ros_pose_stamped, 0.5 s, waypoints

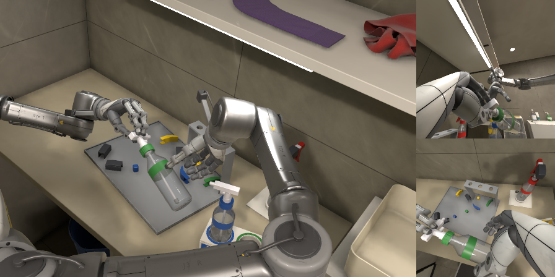R 540 -21 258, -59 44 -68, 77 6 -63, 75, tips 11 5 134, 25 97 136, 6 96 135, -11 98 132. L 518 139 257, -8 -95 -30, -47 30 -83, 10, tips 16 -36 134, 25 -63 136, 7 -62 135, -11 -47 60. Base. Camera 29 -606 976, 55 55 -63, 76 -65 10
right_pose: {position: {x: 0.5395, y: -0.0207, z: 0.2581}, orientation: {x: -0.680, y: -0.615, z: 0.077, w: 0.393}}
right_gripper: {position: 0.0750}
right_thumb: {thumb_x: 0.0111, thumb_y: 0.0053, thumb_z: 0.1343}
right_index: {index_x: 0.0249, index_y: 0.0968, index_z: 0.1355}
right_middle: {middle_x: 0.0062, middle_y: 0.0962, middle_z: 0.1351}
right_ring: {ring_x: -0.0115, ring_y: 0.0975, ring_z: 0.1316}
left_pose: {position: {x: 0.5185, y: 0.1387, z: 0.2573}, orientation: {x: 0.175, y: -0.787, z: 0.565, w: 0.175}}
left_gripper: {position: 0.0099}
left_thumb: {thumb_x: 0.0162, thumb_y: -0.0362, thumb_z: 0.1339}
left_index: {index_x: 0.0252, index_y: -0.0630, index_z: 0.1356}
left_middle: {middle_x: 0.0067, middle_y: -0.0618, middle_z: 0.1353}
left_ring: {ring_x: -0.0110, ring_y: -0.0468, ring_z: 0.0602}
base: {forward: 0.0000, left: 0.0000, turn_left: 0.000}

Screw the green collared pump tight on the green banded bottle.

right_pose: {position: {x: 0.5406, y: -0.0214, z: 0.2574}, orientation: {x: -0.680, y: -0.615, z: 0.078, w: 0.393}}
right_gripper: {position: 0.0753}
right_thumb: {thumb_x: 0.0114, thumb_y: 0.0050, thumb_z: 0.1343}
right_index: {index_x: 0.0249, index_y: 0.0969, index_z: 0.1355}
right_middle: {middle_x: 0.0062, middle_y: 0.0964, middle_z: 0.1351}
right_ring: {ring_x: -0.0114, ring_y: 0.0977, ring_z: 0.1316}
left_pose: {position: {x: 0.5176, y: 0.1443, z: 0.2557}, orientation: {x: 0.200, y: -0.774, z: 0.571, w: 0.185}}
left_gripper: {position: 0.0000}
left_thumb: {thumb_x: 0.0162, thumb_y: -0.0681, thumb_z: 0.1208}
left_index: {index_x: 0.0222, index_y: -0.0457, index_z: 0.1285}
left_middle: {middle_x: 0.0056, middle_y: -0.0466, middle_z: 0.1272}
left_ring: {ring_x: -0.0109, ring_y: -0.0466, ring_z: 0.0602}
base: {forward: -0.0001, left: 0.0000, turn_left: 0.000}
